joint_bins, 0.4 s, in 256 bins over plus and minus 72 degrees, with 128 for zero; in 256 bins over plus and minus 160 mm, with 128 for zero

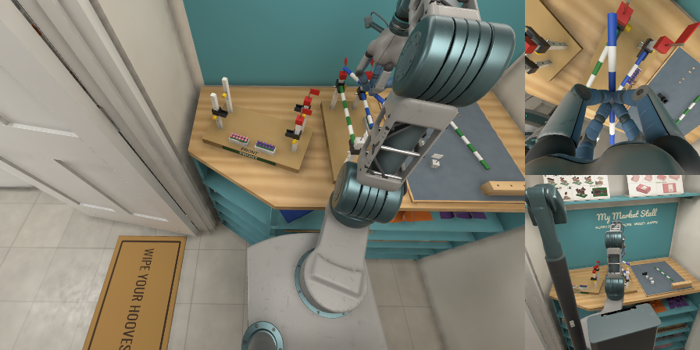R joints 24 -5 5 92 2 82 87, 540 -186 224, 0 -1 -100, -31 -95 0, 9, tips 0 -15 156, 13 0 156, 0 13 155, -15 0 156. Torso joints 578. Base. Camera 6 159 673, 50 -3 -87, -5 -100 0

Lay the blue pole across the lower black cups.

111 122 129 120 127 135 133 0 128 128 128 128 128 128 128 128 128 128 128 128 128 128 128 128
